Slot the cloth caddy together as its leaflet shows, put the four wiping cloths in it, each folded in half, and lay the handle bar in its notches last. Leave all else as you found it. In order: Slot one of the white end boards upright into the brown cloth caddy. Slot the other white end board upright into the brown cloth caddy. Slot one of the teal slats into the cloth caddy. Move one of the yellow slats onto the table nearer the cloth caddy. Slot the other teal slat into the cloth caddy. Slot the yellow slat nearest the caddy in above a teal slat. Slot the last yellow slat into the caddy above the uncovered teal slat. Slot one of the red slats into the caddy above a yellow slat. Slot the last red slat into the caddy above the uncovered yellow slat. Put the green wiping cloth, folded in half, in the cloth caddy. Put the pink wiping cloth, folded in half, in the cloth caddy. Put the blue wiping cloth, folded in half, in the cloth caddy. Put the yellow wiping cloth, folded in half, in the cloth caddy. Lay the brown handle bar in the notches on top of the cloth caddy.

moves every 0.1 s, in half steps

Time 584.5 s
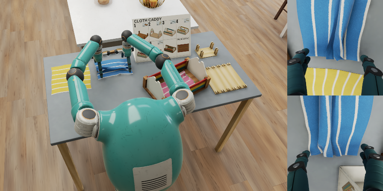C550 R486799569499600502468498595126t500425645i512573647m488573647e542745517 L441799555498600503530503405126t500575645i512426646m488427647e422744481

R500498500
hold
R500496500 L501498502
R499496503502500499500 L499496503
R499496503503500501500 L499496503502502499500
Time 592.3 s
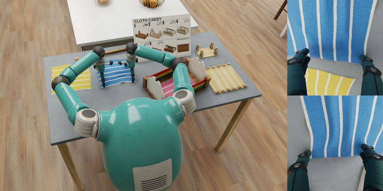C550 R493801548496599511468488594126t500428647i512573647m488574647e566752519 L446801537497599511530512405126t500574646i512426646m488426647e404750471

Lt500506497
Rt500491496
Lt500506497
L501508497
Rt500496498
Rt500497499
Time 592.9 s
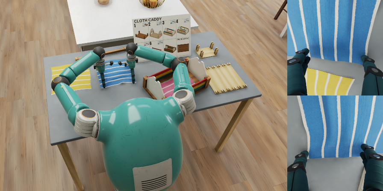C550 R493802548497599511468488594126t500422644i512573647m488574647e566752519 L447801536497599511530512405126t500577645i512426646m488426647e403750471

Rt500498499 Lt500504499
Rt500510501i500492500m500491500 Lt500491501i500509500m500508500
Rt500515501i500489500m500488500 Lt500487501i500513500m500512500
R500502500t500515502i500490500m500489500 L499506498501502502500t500487501i500512500m500511500
R500498504501502502500t500514501i500490499m500489499 L497502503t500486501i500511500m500510499
R498496510500504500500t500511501i500490499m500496500 L497498508501502502500t500489501i500505500m500509500
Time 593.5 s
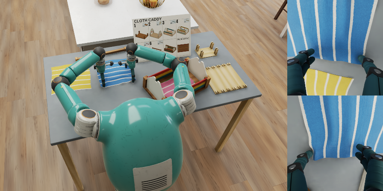C550 R493802548496599511469489594107t500436645i512560647m488559647e566753519 L447801536496599510529511405108t500567645i512441647m488440647e403750471

R497492514498506501500t500508501i500497500m500496500 L497494512500504500500t500491501i500505500m500504500
R495488519497504499500t500506500i500497500m500496500 L496490517500506500500t500492500i500504500m500504500
R495490528497502499500t500498500i500497500 L496490521497504499500t500502500i500503500
R492494536497500499500t500506501i500489500m500490500 L493494529t500493501i500509500m500510500
R490498542496500500500t500503500i500499500m500499500 L492496538496500500500t500497500i500501500m500501500
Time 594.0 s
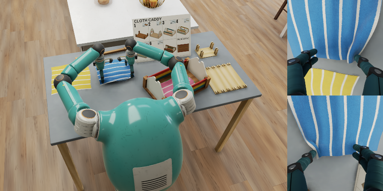C550 R491799554498600508471491595092t500443646i512551647m488552647e561750519 L445799541497600509526509404092t500558646i512448647m488449647e407748473

R490500543496498500500t500509500i500495500m500493500 L491498541496498500500t500493500i500504500m500504500
R491500545497496499500t500500499i500504500m500503500 L492502538496496500500t500500499i500497500m500496500
R492500543497496499500 L492502536497496499500
R494500535497498499500 L492502532497498499500i500497500
R494500527497498499500 L495500524497498499500
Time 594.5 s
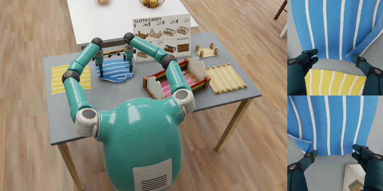C550 R489799565498600504469496595089t500446645i512552647m488552647e550747519 L443799551498600504528505404089t500554645i512448647m488448647e417746479

R495500518m500501500 L497500514
R498502510 L499500507
R500502504 L500500504
hold
hold
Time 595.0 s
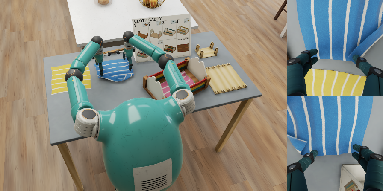C550 R488799568499600503468497595089t500446645i512553647m488552647e547746518 L443799554498600504529504404090t500554645i512447647m488447647e420745481

hold
Lt500503500i500517500m500517500
Li500515501m500515501
Lt500502500i500511502m500511502
Li500509502m500509502
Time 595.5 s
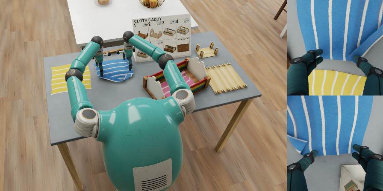C550 R488799568499600503468496595089t500446645i512553647m488552647e547746518 L443799554498600504529504404078t500557645i512461648m488461648e420745481

Li500510501m500510501
Li500511500m500512500
Li500512500m500512500
Li500511500m500512500
Li500511499m500511499
